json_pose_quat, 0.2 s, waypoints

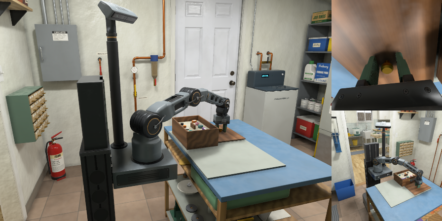R 615 301 38, 0 0 -100, -99 17 0, 38. Base. Camera -107 -965 561, 25 93 -26, 96 -26 -1
{"arm": {"position": [0.615, 0.301, 0.038], "rotation": [0.000, 0.645, -0.764, -0.001], "gripper": 0.038}, "base": [0.000, 0.000, 0.000]}

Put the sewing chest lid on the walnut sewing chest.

{"arm": {"position": [0.615, 0.301, 0.042], "rotation": [-0.003, 0.648, -0.762, 0.002], "gripper": 0.000}}
